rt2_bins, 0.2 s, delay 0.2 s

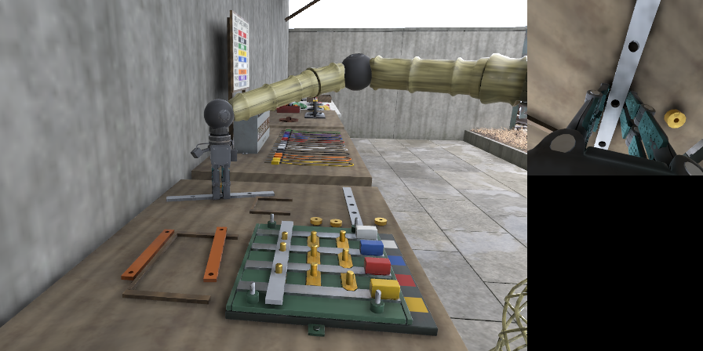R 888 -464 20, 0 0 -100, 5 -100 0, 30. Base. Camera 907 664 373, -13 -96 -26, -99 13 1

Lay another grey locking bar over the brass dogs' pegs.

0 127 128 137 128 128 128 255 128 128 128
